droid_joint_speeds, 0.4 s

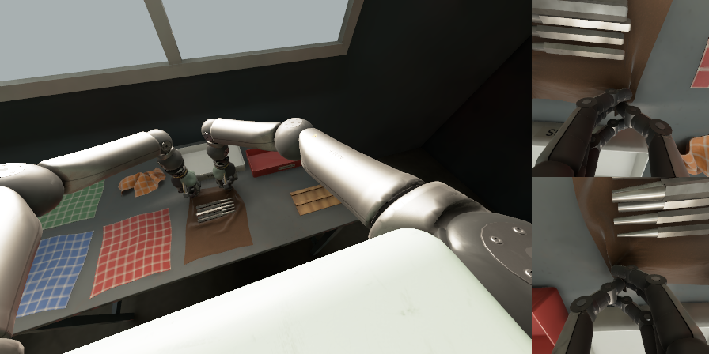R joints 76 -2 -100 46 -72 -6 49, 616 0 860, 5 -1 -100, 0 100 -1, 0, tips 0 -3 144, 23 -3 143, 0 13 148, -23 -12 140. L joints 82 20 -109 66 -65 -1 48, 622 161 861, 6 0 -100, 0 100 0, 0, tips 0 3 143, 23 6 142, 0 -11 150, -23 10 140. Torso joints 827. Base. Head -18 54. Camera 127 -22 1544, 56 -18 -81, -31 -95 0

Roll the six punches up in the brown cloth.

[0.02, 0.36, 0.08, 0.94, 0.03, -0.52, 0.51, 1.00, 0.000, 0.000, 0.000, 0.000, 0.000, 0.000, 0.000, 0.000, 0.000, 0.000, 0.000, 0.000, 0.05, 0.34, 0.05, 0.74, 0.11, -0.50, 0.32, 1.00, 0.000, 0.000, 0.000, 0.000, -0.001, 0.002, 0.000, 0.003, -0.003, 0.000, 0.003, 0.000, 0.000, 0.000, 0.000, 0.000, 0.00, 0.00]
